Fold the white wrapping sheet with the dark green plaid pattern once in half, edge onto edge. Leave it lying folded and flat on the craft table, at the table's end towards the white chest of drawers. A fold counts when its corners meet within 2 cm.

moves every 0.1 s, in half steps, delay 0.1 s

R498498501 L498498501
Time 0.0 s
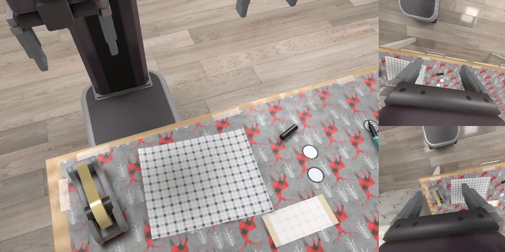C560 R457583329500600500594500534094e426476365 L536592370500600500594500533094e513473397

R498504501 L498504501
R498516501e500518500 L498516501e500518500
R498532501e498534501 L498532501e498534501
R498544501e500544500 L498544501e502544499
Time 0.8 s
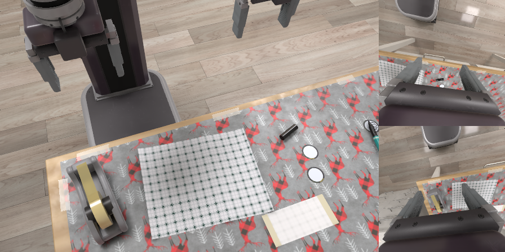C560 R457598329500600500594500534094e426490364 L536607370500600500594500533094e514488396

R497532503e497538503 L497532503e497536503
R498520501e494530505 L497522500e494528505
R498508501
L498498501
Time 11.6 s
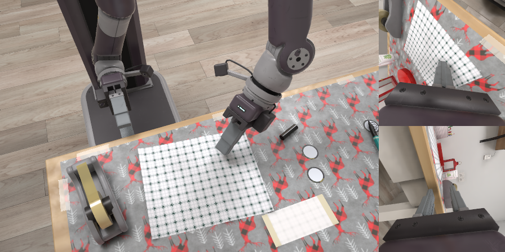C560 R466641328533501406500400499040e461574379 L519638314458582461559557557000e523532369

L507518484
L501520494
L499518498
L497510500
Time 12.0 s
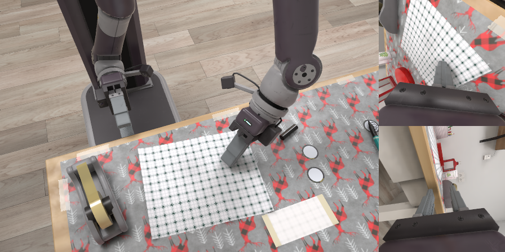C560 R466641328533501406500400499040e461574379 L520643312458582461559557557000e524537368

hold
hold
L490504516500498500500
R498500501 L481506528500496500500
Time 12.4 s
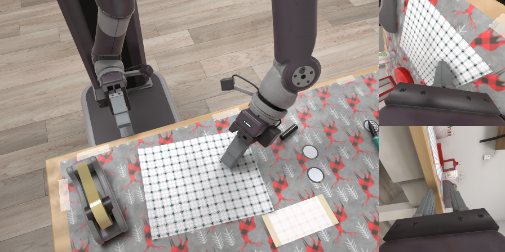C560 R466641328533501406500400499040e461574379 L520643312458582460559557556000e524538368

R500500503 L473506540502496499500
R500502503 L466506551502494499500
L463506556500494500500
R498500501 L461506557501494502500
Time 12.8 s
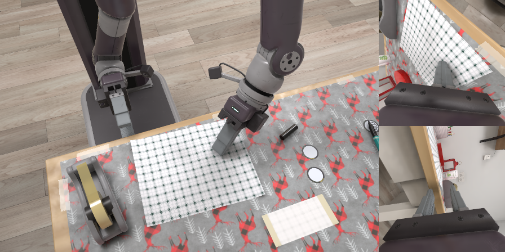C560 R466642329533500406500400500040e461575380 L515643320461582458557558559000e522533370

R500500500 L463506559503494500500
L464506555502494499500
R498500501 L468506546502496499500
L475508536503498500500
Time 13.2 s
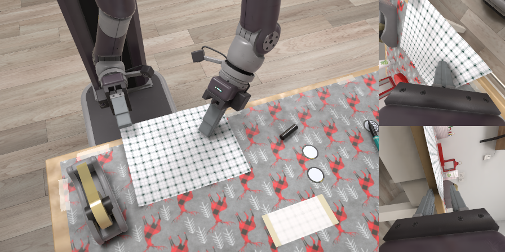C560 R466642329533500406500400500040e461575380 L508643331463582456554558561000e519529374

L485508523503498500500
hold
hold
hold
R502498499499498498484 L492488506
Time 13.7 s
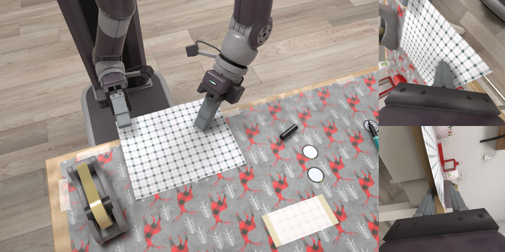C560 R466642329533501406500400499040e460575380 L506643334463582455553558562000e518528376

R503498497499498498473 L497474505503502500500
R500498497 L523474494500510500500
R499498498500500500493 L547488488500518500500
L559498483502522499500
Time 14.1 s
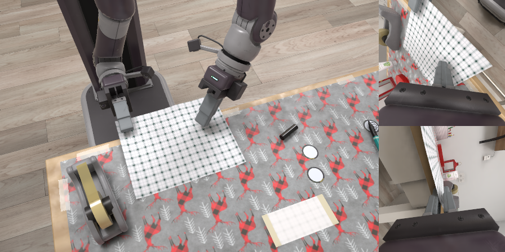C560 R467642328534500406500400500013e460575379 L508639334462582457555558560000e519525377

L556502486502520499500
L532516492500512500500
R497496503498500504497 L509528498
R497484503493500516500 L498520501
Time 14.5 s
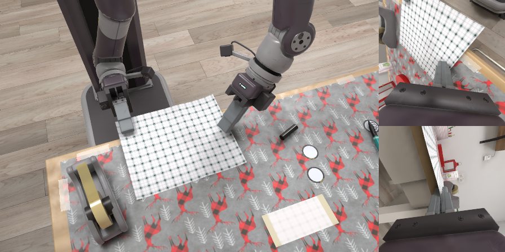C560 R467642328534500406500400500006e460575379 L519641331456582463563558553000e527530376

R501468502487500531500
R505456503482500548506
R512448506479500560500 L497506500
R522444505474500570500 L497506497
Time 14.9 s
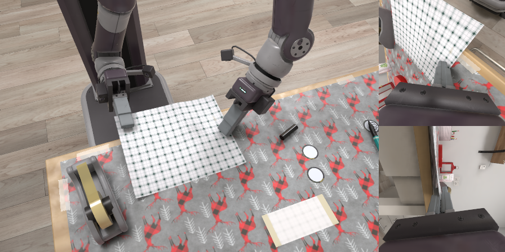C560 R468636328534500406523403509006e462570379 L519643331456582463563558552000e527532375

R532444502471500578500 L498506491
R542450497470500584500 L497506484
R546458493468500588500 L497504477
R551468490466500592500 L496504470
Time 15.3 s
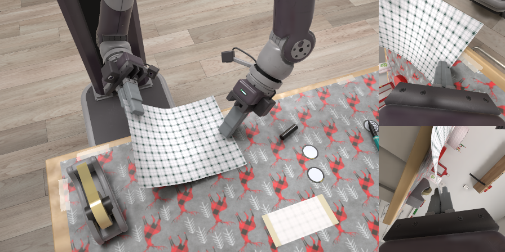C560 R474624329534500406572436526006e466557381 L520643329456582463563558552000e527533374

R553480486466500592500 L497504464
R551492484468500593500 L498504463
R547500482469498595500 L498504463
R542510482473496597500 L495504463
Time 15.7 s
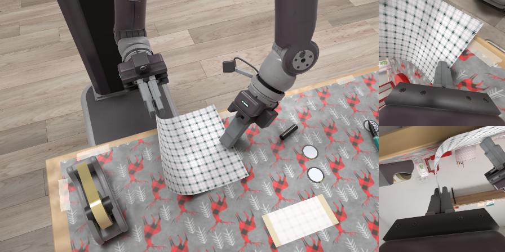C560 R488620326534500406593514533006e468551380 L520643321456582463563558553000e526536371

R539516481475496600500 L494504464
R534520485477494599500 L496504467
R530522489480492593500 L497504474
R529522494481492588500 L498504481
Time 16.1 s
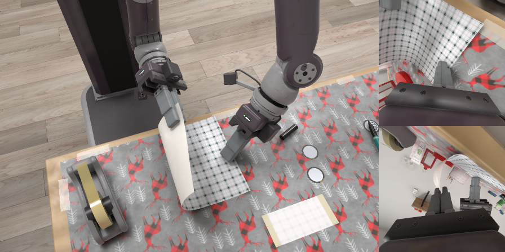C560 R496624322534508406556579527006e469551379 L520643313456582463563558553000e524538368

R528518500482492579500 L496504488
R532514508485492564500 L495504494
R534510514488492546500
R535506515490494526500
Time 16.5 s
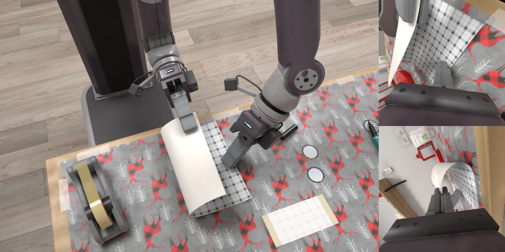C560 R504628322533514407505599516006e471553381 L520643311456582463563558552000e524539368

R537502514494498512500
R533500512
R527498511501498502500
R513498507
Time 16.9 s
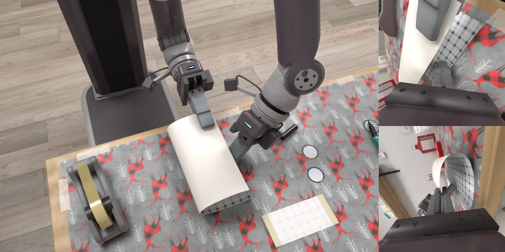C560 R511628325533514407496599513006e472555384 L520643311456582463563558552000e524539368

R504498502500500500500
hold
hold
hold
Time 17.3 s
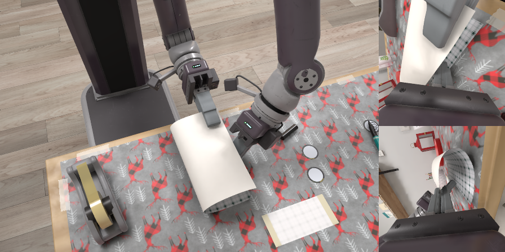C560 R513628325534514407495599513006e472555384 L520643311456582463563558552000e524539368

hold
hold
hold
hold
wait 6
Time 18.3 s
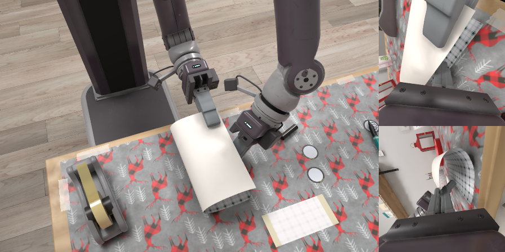C560 R513628325534514407495599513006e472555384 L520643311456582463563558552000e524539368

hold
hold
hold
hold
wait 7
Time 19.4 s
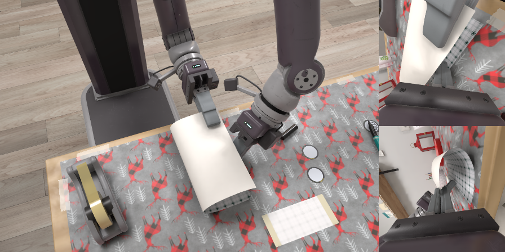C560 R513628325534514407495599513006e472555384 L520643311456582463563558552000e524539368

hold
hold
hold
hold
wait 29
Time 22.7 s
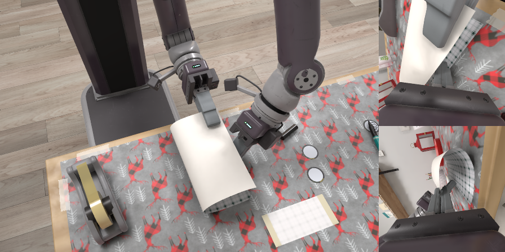C560 R513628325534514407495599513006e472555384 L520643311456582463563558552000e524539368

hold
hold
hold
hold
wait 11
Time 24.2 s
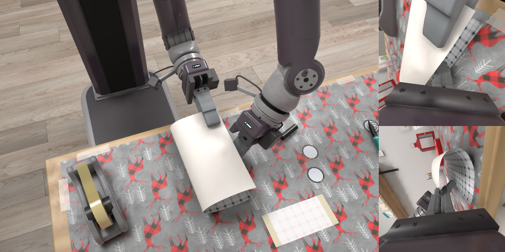C560 R513628325534514407495599513006e472555384 L520643311456582463563558552000e524539368

hold
hold
hold
hold
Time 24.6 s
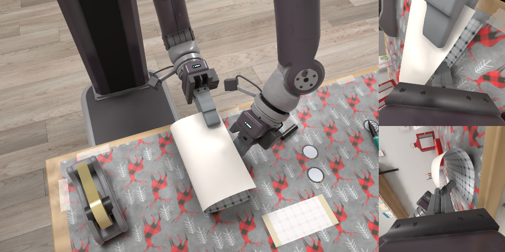C560 R513628325534514407495599513006e472555384 L520643311456582463563558552000e524539368

hold
hold
hold
hold
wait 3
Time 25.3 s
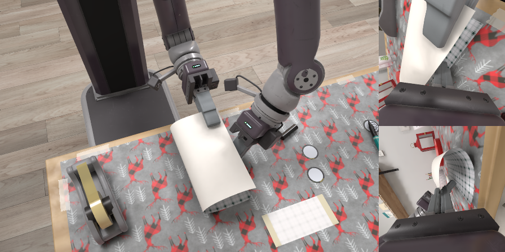C560 R513628325534514407495599513006e472555384 L520643311456582463563558552000e524539368

hold
hold
hold
hold
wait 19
